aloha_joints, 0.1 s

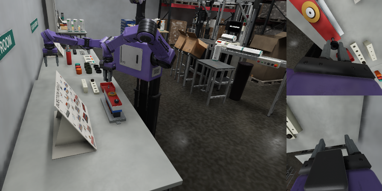R joints 151 101 42 101 -49 -132 -7, 398 -541 179, 0 0 -100, 86 -51 0, 66. L joints 129 6 72 119 -39 -73 -48, 280 -59 174, 0 -1 -100, 22 -98 1, 25. Torso joints 781. Base. Camera 1070 808 635, -73 -52 -44, -61 79 8
[2.254, 0.097, 1.255, 2.072, -0.673, -1.275, -0.836, 0.27, 2.639, 1.756, 0.740, 1.767, -0.847, -2.303, -0.125, 0.71, 0.781, 0.000, 0.000, 0.000]

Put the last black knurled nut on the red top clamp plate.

[2.249, 0.080, 1.226, 2.092, -0.706, -1.233, -0.801, 0.00, 2.639, 1.757, 0.741, 1.768, -0.848, -2.304, -0.126, 0.71, 0.781, 0.000, 0.000, 0.000]
